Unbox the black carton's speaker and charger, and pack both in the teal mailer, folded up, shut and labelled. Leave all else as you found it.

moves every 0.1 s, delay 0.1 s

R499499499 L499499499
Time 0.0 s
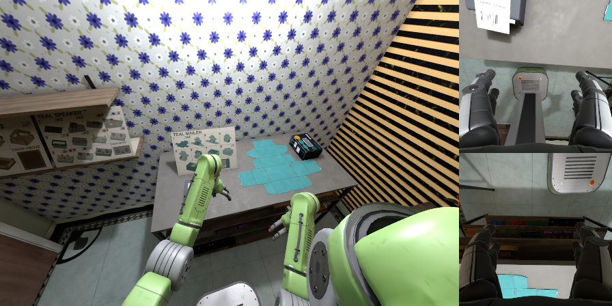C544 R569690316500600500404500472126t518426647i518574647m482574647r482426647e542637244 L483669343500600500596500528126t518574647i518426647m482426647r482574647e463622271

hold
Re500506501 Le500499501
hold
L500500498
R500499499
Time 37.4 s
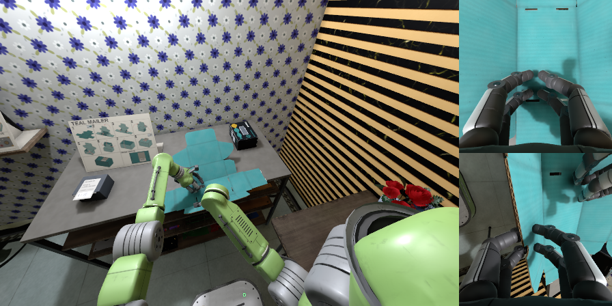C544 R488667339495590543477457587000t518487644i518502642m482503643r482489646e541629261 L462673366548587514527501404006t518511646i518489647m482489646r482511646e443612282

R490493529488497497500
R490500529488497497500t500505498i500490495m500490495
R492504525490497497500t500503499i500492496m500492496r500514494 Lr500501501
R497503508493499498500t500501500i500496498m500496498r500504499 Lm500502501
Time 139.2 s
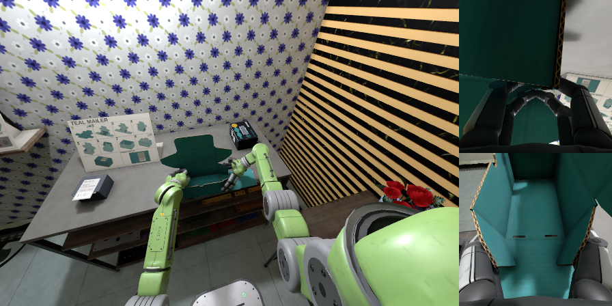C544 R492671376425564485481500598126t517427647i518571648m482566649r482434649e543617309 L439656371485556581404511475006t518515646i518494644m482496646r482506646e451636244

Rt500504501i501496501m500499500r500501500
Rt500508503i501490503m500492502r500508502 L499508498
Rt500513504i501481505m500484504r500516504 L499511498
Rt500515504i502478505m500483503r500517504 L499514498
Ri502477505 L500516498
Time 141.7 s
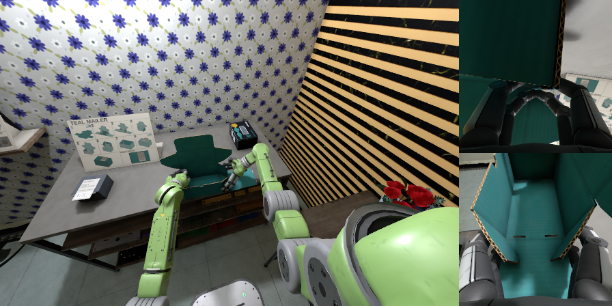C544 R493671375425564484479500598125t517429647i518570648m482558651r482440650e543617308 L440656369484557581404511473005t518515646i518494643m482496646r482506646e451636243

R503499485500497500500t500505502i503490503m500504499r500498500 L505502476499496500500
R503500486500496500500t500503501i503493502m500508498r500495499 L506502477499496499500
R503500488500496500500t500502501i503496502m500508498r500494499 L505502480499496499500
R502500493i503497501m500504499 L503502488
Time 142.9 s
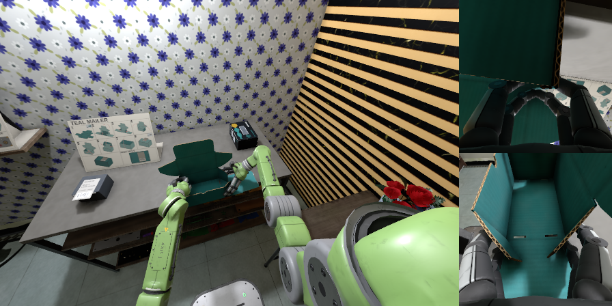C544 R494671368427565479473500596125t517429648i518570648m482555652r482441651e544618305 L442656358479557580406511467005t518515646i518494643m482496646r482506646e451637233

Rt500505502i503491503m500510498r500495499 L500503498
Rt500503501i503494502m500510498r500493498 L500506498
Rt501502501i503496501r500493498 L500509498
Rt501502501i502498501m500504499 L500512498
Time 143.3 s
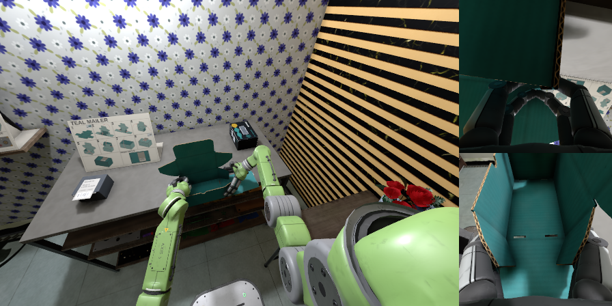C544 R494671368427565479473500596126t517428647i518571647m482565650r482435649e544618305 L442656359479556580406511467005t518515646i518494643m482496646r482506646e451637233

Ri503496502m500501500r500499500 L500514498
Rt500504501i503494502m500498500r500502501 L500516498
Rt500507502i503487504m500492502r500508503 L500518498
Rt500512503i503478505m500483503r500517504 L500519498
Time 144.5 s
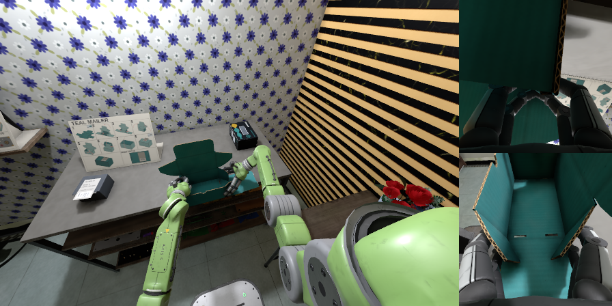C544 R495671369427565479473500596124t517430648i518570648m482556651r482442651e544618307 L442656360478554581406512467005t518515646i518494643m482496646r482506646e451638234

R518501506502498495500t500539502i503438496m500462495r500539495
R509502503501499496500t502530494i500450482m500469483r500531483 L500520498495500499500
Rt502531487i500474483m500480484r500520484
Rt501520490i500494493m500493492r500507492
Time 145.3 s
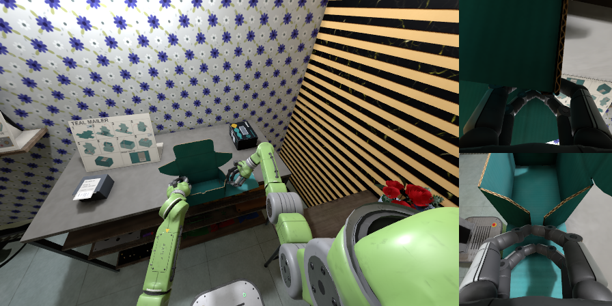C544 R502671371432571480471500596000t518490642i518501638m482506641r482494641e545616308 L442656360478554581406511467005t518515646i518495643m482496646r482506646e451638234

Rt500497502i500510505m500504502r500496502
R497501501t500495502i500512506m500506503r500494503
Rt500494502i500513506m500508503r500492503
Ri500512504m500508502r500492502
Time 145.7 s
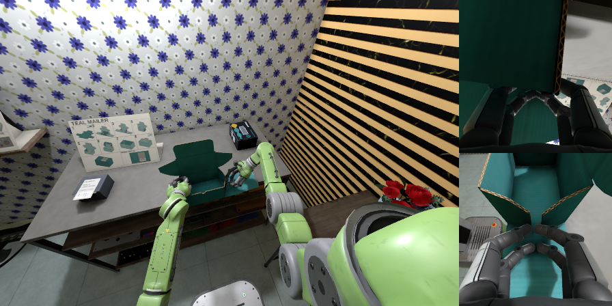C544 R502671371432571480471500596003t518486644i518506641m482510643r482490644e545616308 L442656360478554581406511467005t518515646i518495643m482496646r482506646e451638234

Rt500496502i500512504m500506502r500494502
R497501501t500497501m500505501r500495501
Rt500497501i500510504
Ri500510504m500503501r500497501
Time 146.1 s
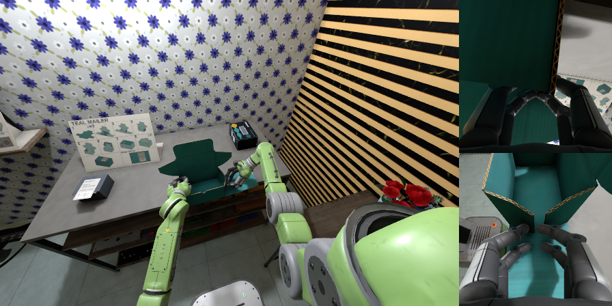C544 R502671371432571480471500596012t518482646i518510643m482517645r482483646e545616308 L442656360478554581406512467005t518515646i518494643m482496646r482506646e451638234

hold
R497502501t501498500i500510503
Rm500501500r500499500
R496502500m500501500r500499500
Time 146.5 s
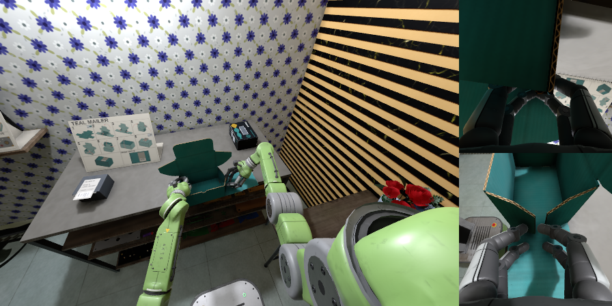C544 R501671371432571480471500596015t518480646i518511643m482519646r482481646e545617308 L442656360478554581406512467005t518514646i518494643m482496646r482506646e451638234

hold
R496501501
R494501501i500509503
R490501499
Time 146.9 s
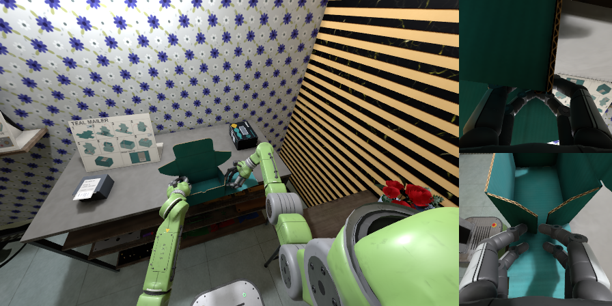C544 R501671371432571480471500596017t519480646i518512644m482520646r482480646e545617308 L442656360478554581406512467005t518514645i518494643m482496646r482506646e451638234

R487502498t500499501r500499500
R484502497
R482502497
R480502496
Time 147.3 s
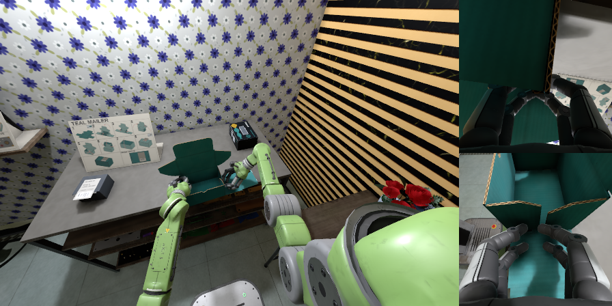C544 R497671369432571480471500596015t518480646i518512643m482520646r482479646e543617307 L442656360478554581406512467005t518514645i518493643m482496646r482506646e451638234

R476502495m500501500
R474501494
R473501493
R472501493
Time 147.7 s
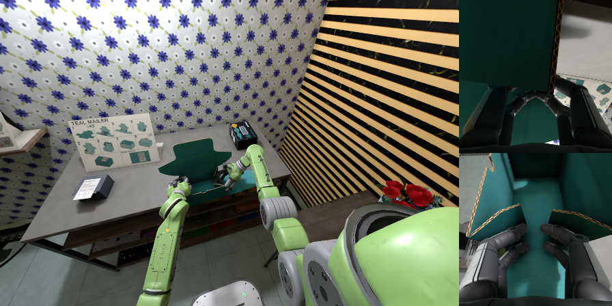C544 R488671367433571479471500596021t518480646i518517645m482521646r482479646e540618304 L442656360478554581406512467005t518515646i518494643m482496646r482506646e451638234

R472501493500500500500
R474497493501500496500
R478491494503500490500
R482486495505500485500
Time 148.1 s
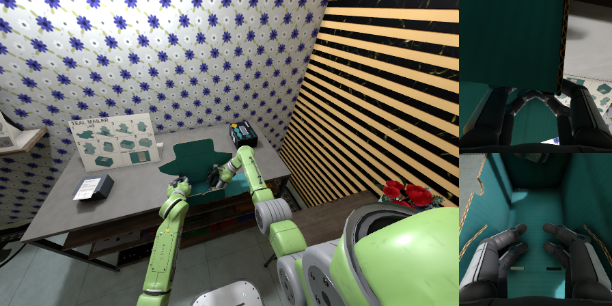C544 R478671363435573480470500596024t519479647i518520646m482521646r482479646e536619302 L442656360478554581406511467005t518515646i518495643m482496646r482506646e451638234

R483485496505500483500
R484485496505500483500
R484484497505500483500t500499500i500502500m500501500r500499500
R484485497505500483500r500498500
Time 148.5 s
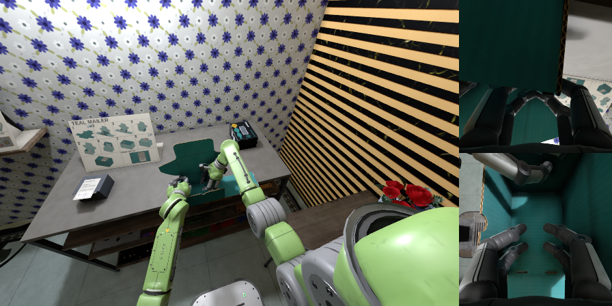C544 R472664361454588486470500596026t519479647i518521646m482521646r482479646e529615300 L442656360478554581406511467005t518515646i518495643m482496646r482506646e451638234

R487489497504500487500i500501500m500502501
R493495499502500493500
Rm500501500
hold
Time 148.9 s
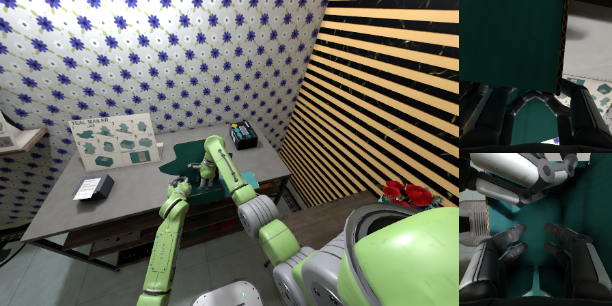C544 R468660360469595491471500596028t519478647i518522646m482523647r482477646e523611299 L442656360478554581406511467005t518515646i518495643m482496646r482506646e451638234

R500501501r500501500
hold
hold
hold
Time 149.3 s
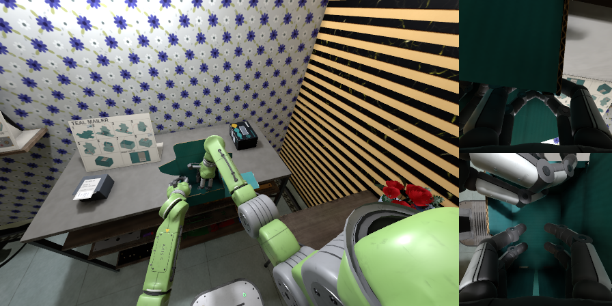C544 R468660360469594491471500596028t519478647i518522646m482522646r482478646e523611299 L442656360478554581406511467005t518515646i518495643m482496646r482506646e451638234

R498498501501500497500
R497495501501500495500
R497496501501500496500
R500500501
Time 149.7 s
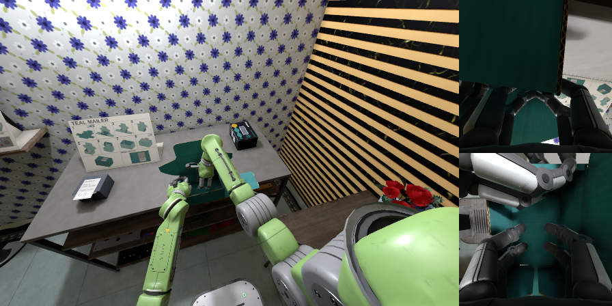C544 R467659360473596492471500596028t519478647i518522646m482522646r482478646e522609299 L442656360478554581406511467005t518515646i518495643m482496646r482506646e451638234

R510502504
R521503508
R526504509
R526504509
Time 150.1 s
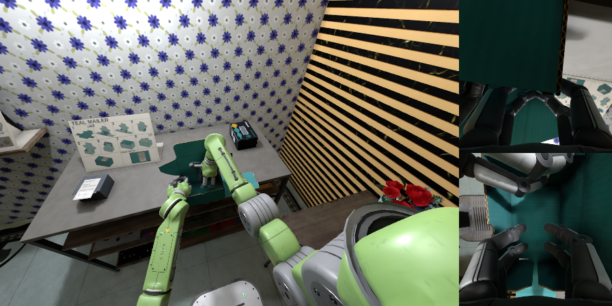C544 R473660362473596492471500596028t519478647i518522646m482522646r482478646e523609300 L442656360478554581406511467005t518515646i518495643m482496646r482506646e451638234

R521502508
R517502506
R515502505
R513499505499500500500
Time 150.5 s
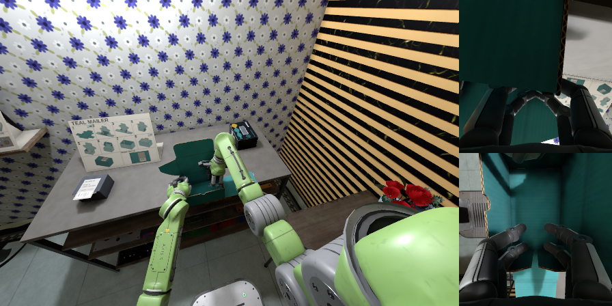C544 R480660364473596492471500596028t519478647i518522646m482522646r482478646e527610300 L442656360478554581406511467005t518515646i518495643m482496646r482506646e451638234

R506482504498500505500
R501465502497500510500
R513464504496500512500
R530474506496500513500t500503500i500498500m500498500r500502500
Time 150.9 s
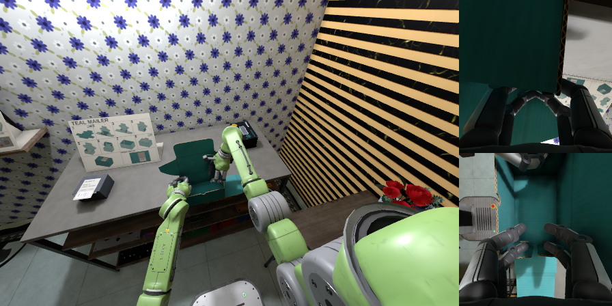C544 R484651365464593489471500596028t519478647i518522646m482522646r482478646e530607301 L442656360478554581406511467005t518515646i518495643m482496646r482506646e451638234

R540489503496503513500t500505500i500492500m500492500r500508500
R542500497497506512500t500505500i500490500m500490500r500505500e526509486
R539507490499509512500t500505500i500495500m500495500r500505500e525517476
R536510484500511512500t500505500i500496500m500495500r500505500e522519467 Le500502501
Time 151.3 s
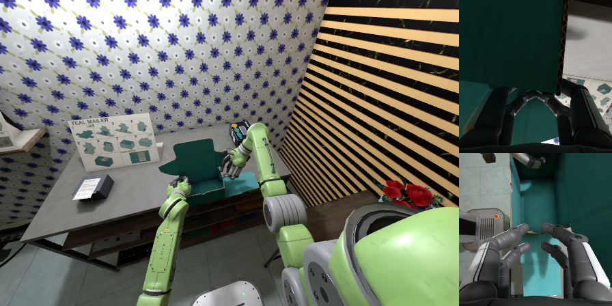C544 R500645365447584489477498597016t519483647i518515647m482515647r482484646e540605298 L442656360478554581406511467005t518515646i518495643m482496646r482506646e451637234

R533512481499512512500t500501500m500499500r500501500e518518464 Le500499501
R532514481499512512500t500508497i500487495m500487495r500512495
R530517482500512512500t500502500i500499500m500498500r500502500
R529521482500512512500t500507498i500492497m500491497r500509497
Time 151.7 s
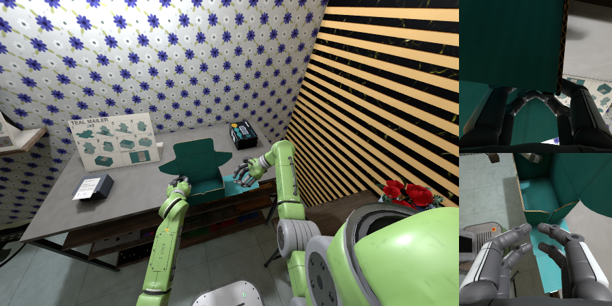C544 R514650358432573500495495600003t519489645i518508645m482509645r482490645e548613284 L442656360478554581406511467005t518515646i518495643m482496646r482506646e451637234

R527526484499513512500t500498501i500505502m500505502r500496502
R522530487499513512500t500498501
R516536491500512512500i500505502m500505502r500496502
R510540494500512512500
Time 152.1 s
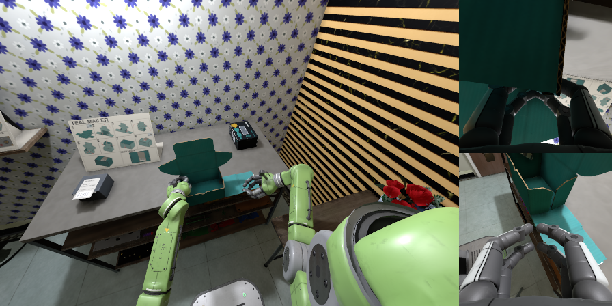C544 R524660351421560514515496599006t519489646i518510646m482511646r482489646e550619271 L442656360478554581406511467005t518515646i518495643m482496646r482506646e451637234

R505542498500513512500
R501540501500512511500
R500526502500508506500
hold
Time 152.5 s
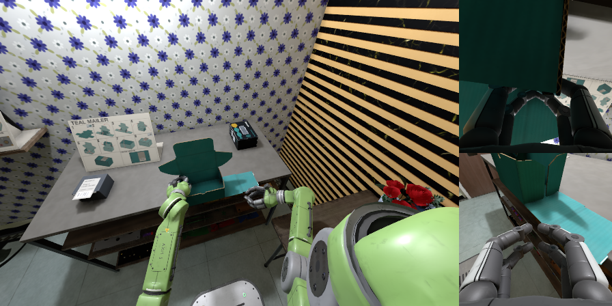C544 R526676350415546528531500595008t519488646i518512646m482512646r482488647e550627265 L442656360478554581406511467005t518515646i518495643m482496646r482506646e451637234

hold
hold
hold
R499501501
R499501502
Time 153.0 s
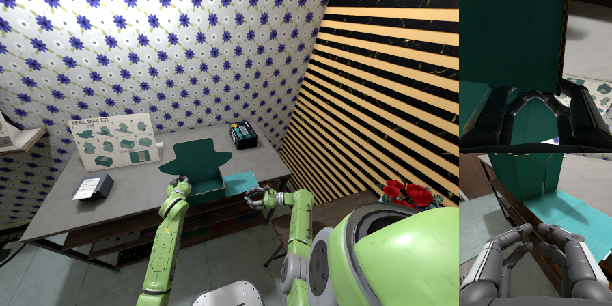C544 R526677351416546529533500595008t519488646i518512646m482512646r482488647e549628265 L442656360478554581406511467005t518515646i518495643m482496646r482506646e451637234

hold
R499501502
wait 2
R499512501
R498523501
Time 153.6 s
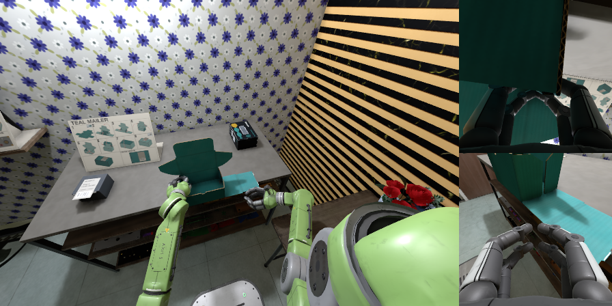C544 R526677351416546529532500595008t519488646i518512646m482512646r482488647e549628265 L442656360478554581406511467005t518515646i518495643m482496646r482506646e451637234

R495525504
R491521508500501500500
R486512513
R482503515
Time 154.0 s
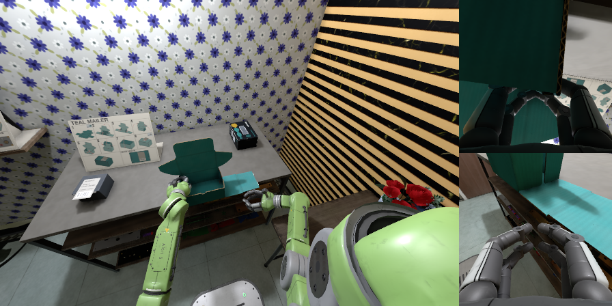C544 R524686352416545529533500595008t519488646i518512646m482512647r482488647e550631267 L442656360478554581406511467005t518515646i518495643m482496646r482506646e451637234

R484491513500501500500
R489482509
R494478505504499498500
R498479504509495497500t500497500i500504500m500503500r500497500
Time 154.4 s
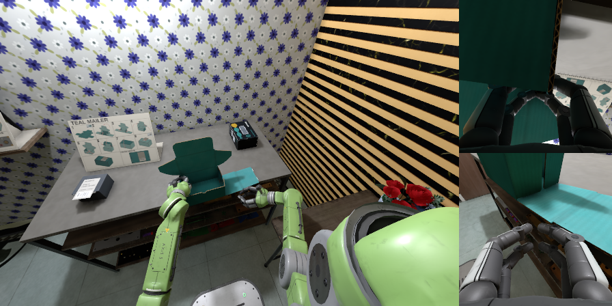C544 R518683357416545530534500594008t519488646i518512646m482512647r482488647e549630268 L442656360478554581406512467005t518514645i518494643m482496646r482506646e451637234

R500483504512492496500t500496500i500506500m500504500r500496500
R501487505513490495500
R501490505514489494500i500505501
R501492505514489494500
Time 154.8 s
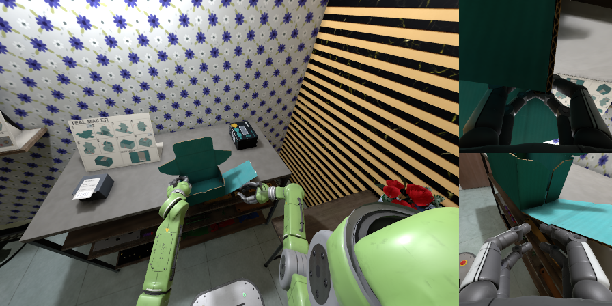C544 R518675358416545529524483596015t519485647i518516646m482515646r482485647e549629269 L442656360478554581406512467005t518514645i518494643m482496646r482506646e451637234

R501492504514489494500
R501492504513488494500t500497500i500505500m500503500r500497500
R501492505513488494500t500494500i500508500m500506500r500494500
R501492505513488495500i500508499r500494500
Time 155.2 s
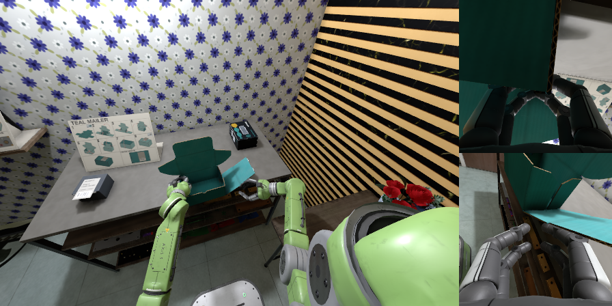C544 R519672359415547525506462592019t519484646i518518647m482516647r482484647e550629271 L442656360478554581406512467005t518514645i518494643m482496646r482506646e451637234

R501491506513488495500i500507500
R500490506513487495500
R500490506513487494500
R500491506512487494500i500501500
